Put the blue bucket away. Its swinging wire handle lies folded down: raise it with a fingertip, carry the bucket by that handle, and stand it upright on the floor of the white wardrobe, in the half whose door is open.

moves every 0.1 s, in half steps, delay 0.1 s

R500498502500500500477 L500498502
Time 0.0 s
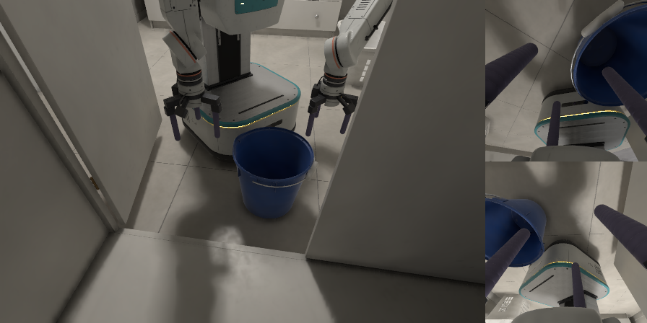C544 R464623407500600500419500441116e460461420 L564634426500600500419500441116e612509486

R514500499500506502500 L509498509
R534504496502514504500 L525498518
R560508496503522508500 L542498531
R583514496503530510500 L555498542
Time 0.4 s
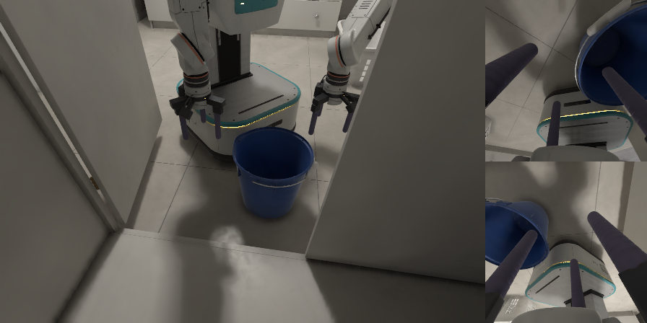C544 R472624406497600502414498450093e471463420 L569634429500600500419500441116e616508490

R597516495503536510500 L569500551
R605518495505538510500 L576498556
R609518496505540512500 L574498555
R611518494505540512500 L567498551
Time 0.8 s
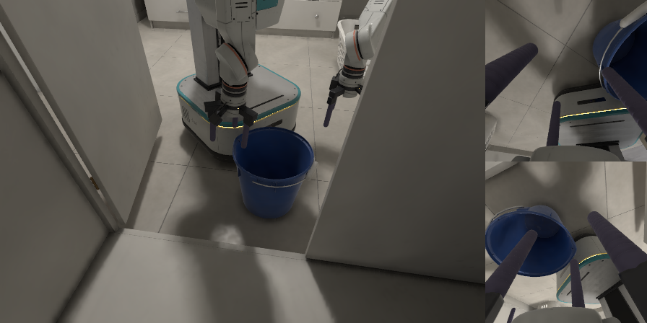C544 R494629405488599508403490477093e495470424 L585634441500600500419500441116e626506504

R611518494505540510500 L551498540
R607518494505540510500 L538498529
R601518495503538510500 L523498518
R594516497503534510500
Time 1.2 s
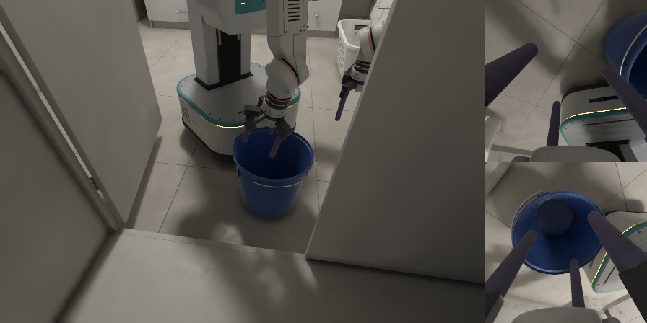C544 R521633404481597517403480510093e513481430 L595634448500600500419500441116e630504512

R588514496503532508500e534550496
R583514496503532508500e510548473
R579514494503530508500e508552471
R577512493503528508500e510554475 L500498500
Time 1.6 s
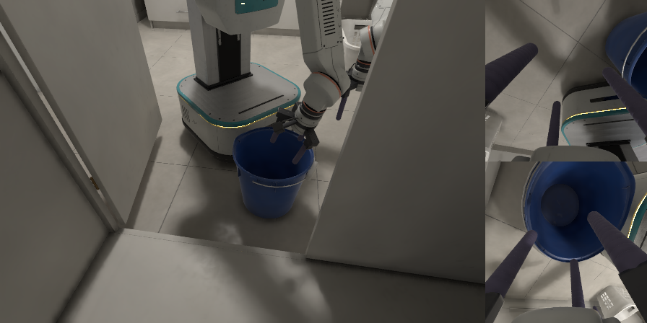C544 R540637402479595525409472531093e518492428 L594634448500600500419500441116e630504512

R570510497504526506500e509550481
R554508498502522504500e513544489
R534506498500514502500
hold
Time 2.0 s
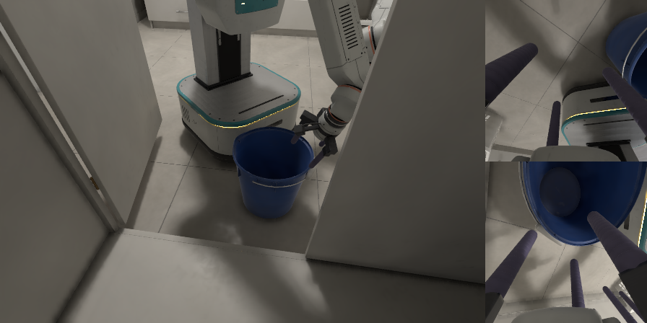C544 R550639402479593529415468543093e521500426 L595634448500600500419500441116e630504512

R502498500
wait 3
R498498500
hold
hold
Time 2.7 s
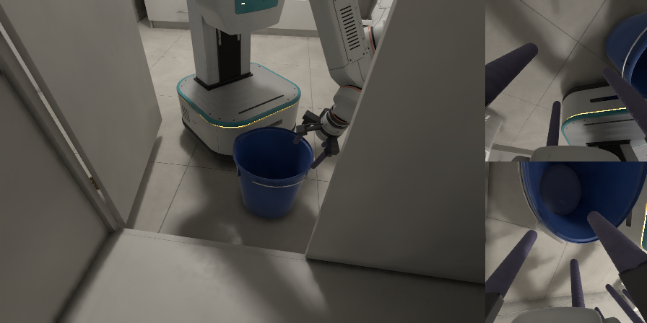C544 R551639402479594529415468543093e521500426 L595634448500600500419500441116e630504512

R498520500
R498542502
R496558504
R496560506500500500500
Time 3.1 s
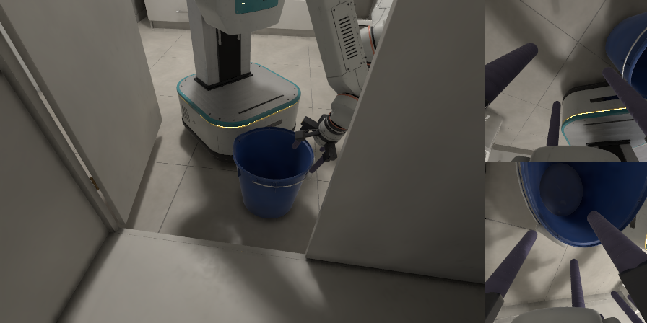C544 R550649402479593529415468543093e522507424 L595634448500600500419500441116e630504512

R493558510
R489552511
R487550513
R487548517
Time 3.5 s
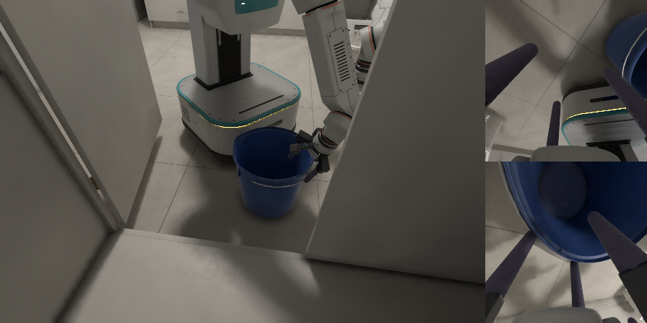C544 R548660404479593529416468543093e524516423 L595634448500600500419500441116e630504512

R485542517
R485532515
R487502509
R490468503
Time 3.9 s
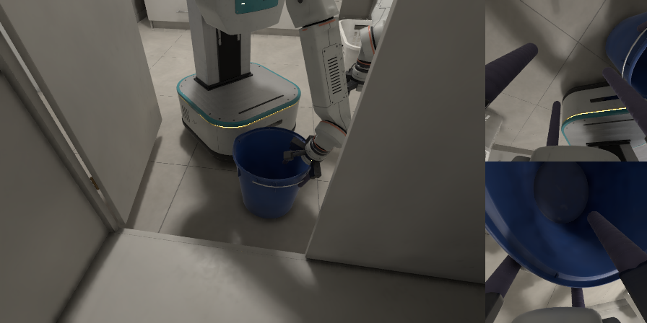C544 R545665408479593529415468543093e524520423 L595634448500600500419500441116e630504512

R494442500 L498496502
R496428500
R494422500500500504500e484440501
R488424503497500508500e484444503
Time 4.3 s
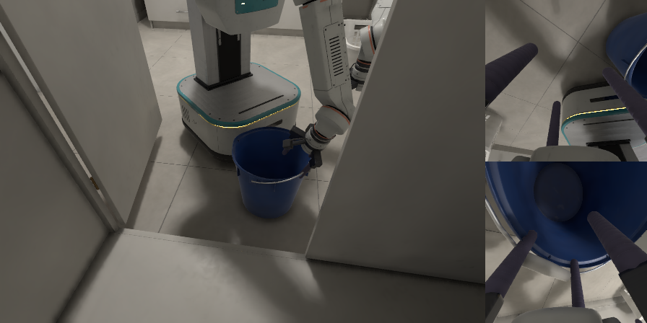C544 R544651407478593528416468543093e522506424 L594633448500600500419500441116e630504512

R481426507497500508500
R475428512497498510500e491444519
R467432518497498512500e487444519
R460438521495500514500e483450515
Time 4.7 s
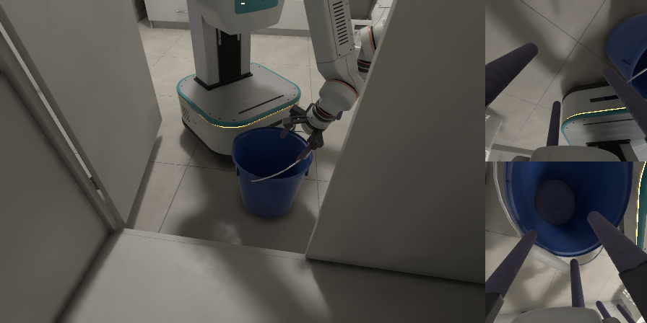C544 R539636410472592525418463543093e519492428 L594633448500600500419500441116e630504512

R452446525495500514500e481454513
R446454528497500514500e489460519
R443466534499500512500
R443478534501500510500
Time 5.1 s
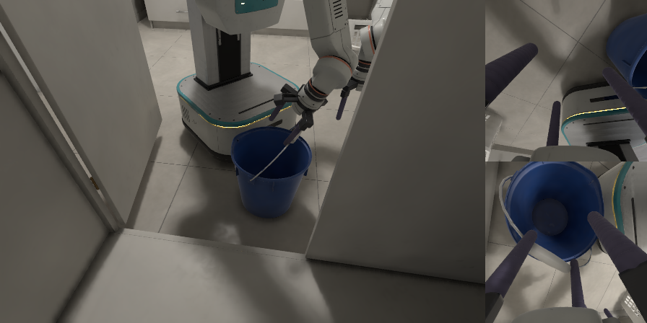C544 R527626416463590522422457545093e516481433 L594633448500600500419500441116e630504512

R450486528501500508500
R460492521502500504500
R479494513502500502500
hold
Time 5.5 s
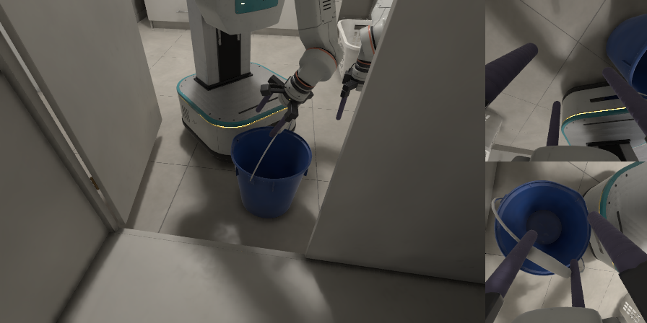C544 R519623421460588523423453544093e514478435 L594633448500600500419500441116e630504512

hold
hold
R498500500500500500460
R498500500500500500460
R500498500500500500460
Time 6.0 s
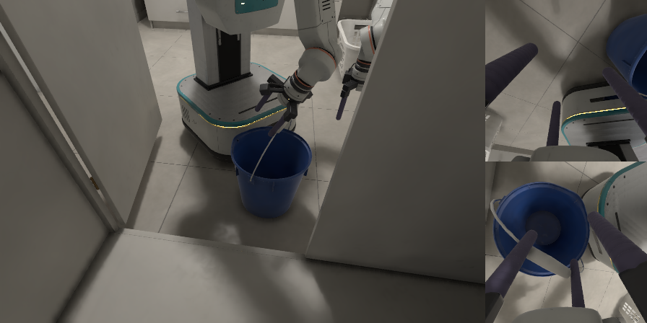C544 R519624421459588523424453544093e515478435 L594633448500600500419500441116e630504512

R500498500500500500460
R500498500500500500460
R498500500500500500460
R498500500500500500460
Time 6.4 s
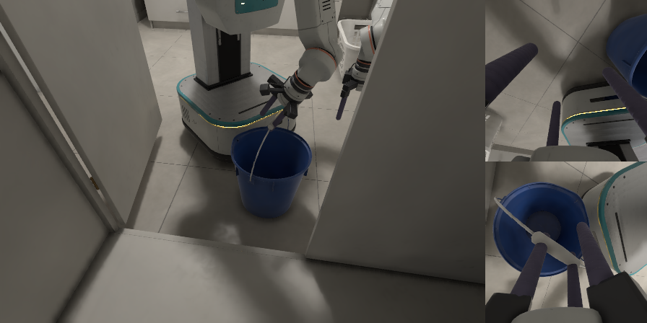C544 R519624421459588523424453544033e515478435 L594633448500600500419500441116e630504512

R498498502500500500490
R500496502500500500490
R500486500500500500490
R498474498
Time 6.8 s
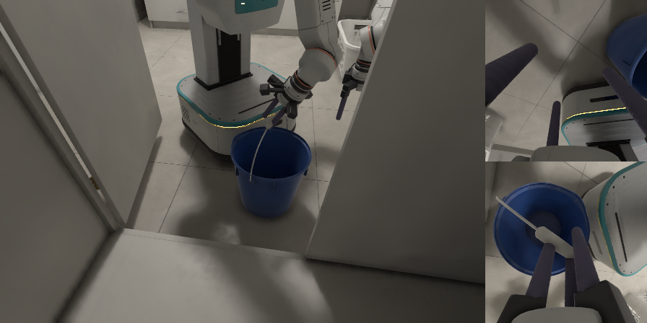C544 R519623421459588523424453544031e515477436 L594633448500600500419500441116e630504512

R494460494
R491448487
R487450479
R484460475
